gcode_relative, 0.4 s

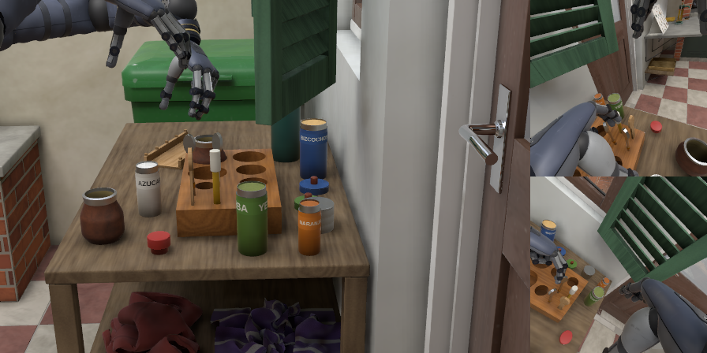R 495 -119 1082, 0 0 -100, 100 0 0, 96, tips 15 -12 123, 21 106 124, 4 106 125, -13 107 122, -28 104 102. L 527 58 954, -30 -31 -90, -71 71 -1, 78, tips 15 1 125, 23 -93 126, 7 -93 126, -10 -40 66, -21 -40 59. Base. Camera 660 -1322 1321, 2 94 -35, 100 -3 -1

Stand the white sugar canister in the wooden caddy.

T2 G91 G1 X-57.2 Y10.4 Z-54.5 A14.8 B-14.1 C-1.7 S68.6
T2 M100 (thumb) 0.5 -9.0 0.1
T2 M100 (index) -0.1 4.3 -0.1
T2 M100 (middle) 0.0 4.1 -0.5
T2 M100 (ring) 0.0 -0.5 -1.0
